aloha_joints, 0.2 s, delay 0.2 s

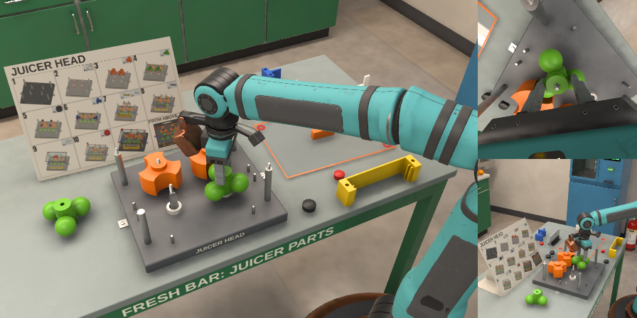R joints -30 -11 114 0 76 -20, 476 241 105, 1 0 -100, -77 63 -1, 52. Base. Camera -253 559 884, 66 -32 -68, -45 -89 -1
[-0.528, -0.189, 1.993, -0.005, 1.331, -0.355, 0.47, 0.000, 0.000, 0.000]

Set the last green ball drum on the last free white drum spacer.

[-0.526, -0.188, 1.973, 0.003, 1.353, -0.359, 0.47, 0.000, 0.000, 0.000]
